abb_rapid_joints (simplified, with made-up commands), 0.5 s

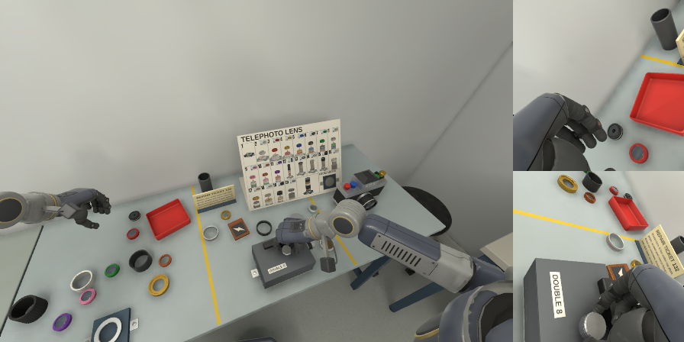R joints 72 60 -109 111 71 -51 -27, 374 -129 93, 0 0 -100, 40 92 0, 13, tips 12 28 125, 17 65 125, 7 45 69, -10 42 62, -22 41 56. L joints 87 74 -88 97 75 -56 0, 483 398 192, 0 0 -100, -99 17 0, 31, tips 15 -24 124, 21 -69 125, 4 -70 125, -12 -70 122, -28 -72 110. Torso joints 688. Base. Camera 114 -8 702, 70 -8 -71, -11 -99 0
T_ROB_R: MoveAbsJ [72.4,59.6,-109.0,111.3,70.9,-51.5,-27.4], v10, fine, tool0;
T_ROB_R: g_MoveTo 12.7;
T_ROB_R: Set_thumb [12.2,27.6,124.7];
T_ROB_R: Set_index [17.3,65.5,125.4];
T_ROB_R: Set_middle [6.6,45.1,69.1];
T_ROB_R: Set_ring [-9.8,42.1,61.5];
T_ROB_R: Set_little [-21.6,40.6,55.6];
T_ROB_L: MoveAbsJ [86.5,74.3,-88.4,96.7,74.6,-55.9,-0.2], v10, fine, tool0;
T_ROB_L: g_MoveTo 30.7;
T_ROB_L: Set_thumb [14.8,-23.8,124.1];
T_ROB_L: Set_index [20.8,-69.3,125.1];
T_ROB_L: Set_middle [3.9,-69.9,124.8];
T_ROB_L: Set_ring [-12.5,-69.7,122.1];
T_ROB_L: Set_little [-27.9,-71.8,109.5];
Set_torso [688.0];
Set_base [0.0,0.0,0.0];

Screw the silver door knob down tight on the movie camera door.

T_ROB_R: MoveAbsJ [72.4,59.6,-109.0,111.4,70.8,-51.5,-27.2], v10, fine, tool0;
T_ROB_R: g_MoveTo 19.7;
T_ROB_R: Set_thumb [8.7,23.7,124.2];
T_ROB_R: Set_index [21.0,70.1,124.9];
T_ROB_R: Set_middle [6.6,45.0,68.3];
T_ROB_R: Set_ring [-9.8,42.1,61.7];
T_ROB_R: Set_little [-21.0,40.7,54.9];
T_ROB_L: g_MoveTo 31.0;
T_ROB_L: Set_thumb [14.8,-23.2,124.5];
T_ROB_L: Set_index [20.6,-70.0,125.1];
T_ROB_L: Set_middle [3.9,-70.6,124.9];
T_ROB_L: Set_ring [-12.4,-69.5,122.2];
T_ROB_L: Set_little [-27.9,-71.9,109.5];
